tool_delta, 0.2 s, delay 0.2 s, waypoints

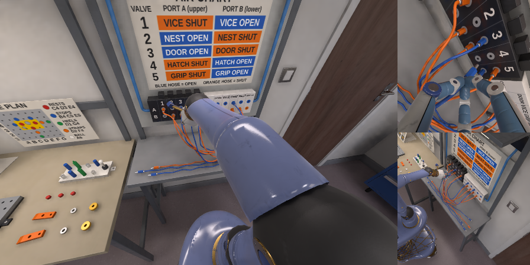R -42 356 511, -16 66 73, 77 -38 51, 1, tips 0 -7 147, 7 6 147, -8 7 147. Base. Head -10 41. Camera 617, 0 66 75, 100 0 0

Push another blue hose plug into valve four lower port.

R494511569496499505499t500510494i500499500m515489490 B500500500
